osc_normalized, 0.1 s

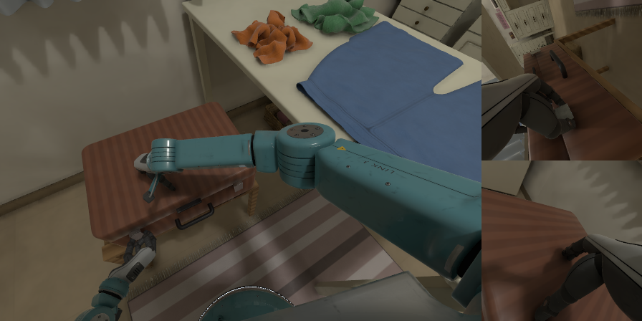R 575 165 572, 2 2 -100, 71 70 3, 96, tips 15 -13 123, 21 106 124, 4 106 124. L 439 253 482, 87 25 -42, -28 96 0, 12, tips 16 -29 124, 17 -67 124, 6 -45 62. Base. Head -14 58. Camera 240 -17 1125, 51 -13 -85, -24 -97 0

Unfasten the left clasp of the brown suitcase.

[-0.002, -0.002, -0.005, 0.000, 0.000, 0.000, -1.00, 0.000, 0.000, 0.000, 0.000, 0.000, 0.000, 0.000, 0.000, 0.000, 0.000, 0.000, 0.000, 0.000, 0.000, 0.000, 1.00, 0.000, 0.000, 0.000, 0.000, 0.000, 0.000, 0.000, 0.000, 0.000, 0.000, 0.000, 0.000, 0.000, 0.000]
